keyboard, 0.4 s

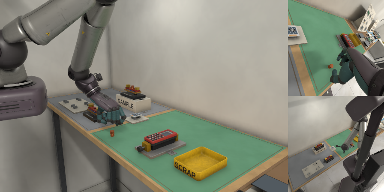R -130 336 846, -1 100 0, 95 1 -30, 21, tips 16 22 107, 17 72 108, 7 44 74, -10 40 66, -21 39 60. Base. Camera 379, 0 25 97, 100 1 0

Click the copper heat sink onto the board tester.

> d3 f26 x8 thumb 0 3 -1 index 1 -4 -1 middle 0 0 -1 ring 0 0 -1 little 0 1 -1
